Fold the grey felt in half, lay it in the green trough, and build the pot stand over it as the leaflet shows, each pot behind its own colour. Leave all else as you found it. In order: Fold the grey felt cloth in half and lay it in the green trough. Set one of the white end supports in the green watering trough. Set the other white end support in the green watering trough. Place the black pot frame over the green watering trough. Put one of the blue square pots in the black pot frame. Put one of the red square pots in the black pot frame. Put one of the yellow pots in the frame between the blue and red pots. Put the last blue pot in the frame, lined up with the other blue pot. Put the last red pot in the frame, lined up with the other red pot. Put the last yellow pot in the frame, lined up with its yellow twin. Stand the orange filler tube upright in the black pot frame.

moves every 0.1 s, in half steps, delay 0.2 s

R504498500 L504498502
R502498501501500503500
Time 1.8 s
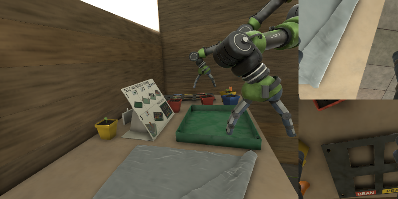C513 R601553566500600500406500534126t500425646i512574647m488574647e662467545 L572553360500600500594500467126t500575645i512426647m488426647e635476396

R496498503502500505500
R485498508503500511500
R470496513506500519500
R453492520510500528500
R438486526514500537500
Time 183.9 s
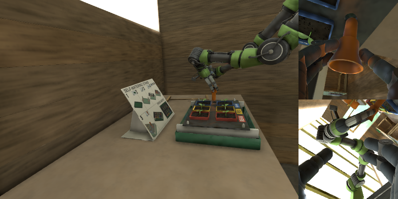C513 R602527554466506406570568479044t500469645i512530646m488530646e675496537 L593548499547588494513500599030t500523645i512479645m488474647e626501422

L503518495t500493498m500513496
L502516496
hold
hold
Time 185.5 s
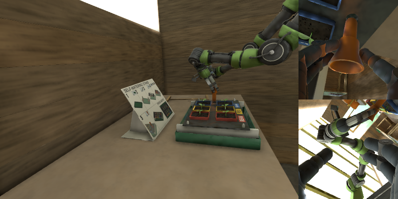C513 R602527554466506406570568479044t500469645i512530646m488530646e675496537 L594548498546588494513500599030t500524645i512480645m488474646e626501422

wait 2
L501502498
L503508499
L503514499
L501518498
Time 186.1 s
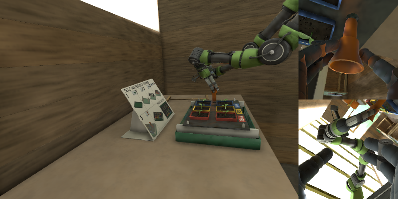C513 R602527554466506406570568479044t500469645i512530646m488530646e675496537 L593549498547588494513500599030t500524645i512480645m488474646e626501422

L501516498
L501512498
L502508496
hold
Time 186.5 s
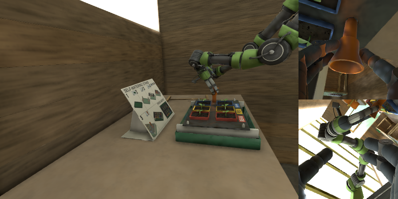C513 R602527554466506406570568479044t500469645i512530646m488530646e675496537 L593551498547588494513500599030t500524645i512480645m488474646e626501422

L502500496
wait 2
L501506498497500501500
L501516498
L502530501493500501500
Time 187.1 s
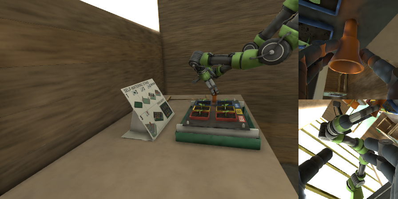C513 R602527554466506406570568479044t500469645i512530646m488530646e675496537 L594552498547588494513500599030t500524645i512480645m488474646e626501422

L501540503493500501500
L501544503493500501500
L502540501
L500528500497500501500
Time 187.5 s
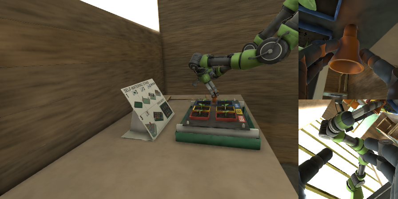C513 R602527554466506406570568479044t500469645i512530646m488530646e675496537 L594557499546588491513504599030t500524645i512480645m488474646e625500424

R503496495 L501518498
hold
hold
hold
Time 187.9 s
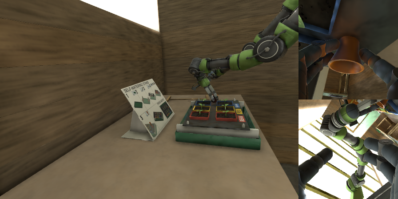C513 R602527554466506406570568479044t500469645i512530646m488530646e675496537 L593563499546588488513506599030t500524645i512480645m488474646e624498426

Lt500494499i500503499m500509498
L502496496t500498500i500501500m500503500
Lt500501500i500499500m500499500
L502494496t500502500i500498500m500498500
L502494496t500503500i500496500m500497500
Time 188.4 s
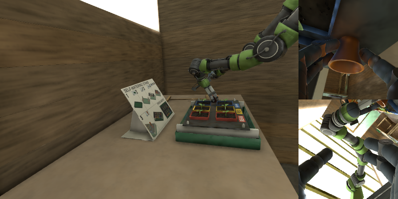C513 R602527554466506406570568479044t500469645i512530646m488530646e675496537 L594563499546588488513506599031t500525646i512480646m488474647e624498426

L501494498t500504500i500495500m500496500
L501494498t500512500i500486501m500489500
L501494498t500513500i500484501m500488500
L502494496t500511500m500492500
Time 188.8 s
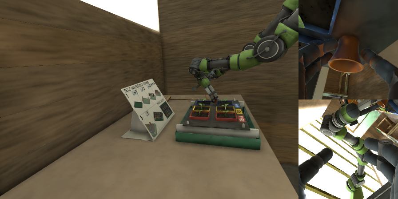C513 R602527554466506406570568479044t500469645i512530646m488530646e675496537 L594562499546588488513506599037t500528646i512476646m488471647e625498425

L502492496
L502486496
L502476496
L500458496i500499500
